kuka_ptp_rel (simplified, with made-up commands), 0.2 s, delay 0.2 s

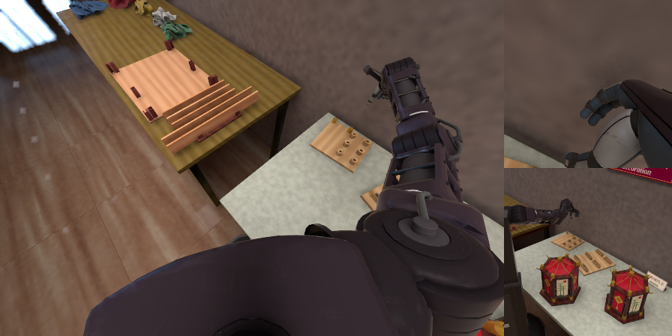R joints 51 55 -31 49 28 -62 57, 551 -601 209, 15 -3 -99, 40 -91 9, 41, tips 13 12 104, 20 66 105, 6 66 105, -8 34 55, -18 33 50. Torso joints 724. Base. Camera 114 -17 666, 46 -10 -88, -21 -98 0

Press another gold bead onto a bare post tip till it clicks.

PTP_REL {A1 -0.28, A2 0.09, A3 0.48, A4 0.43, A5 -0.13, A6 -0.31, A7 -0.06}
GRIP(40.7)
SET_torso({t1 -11.0})
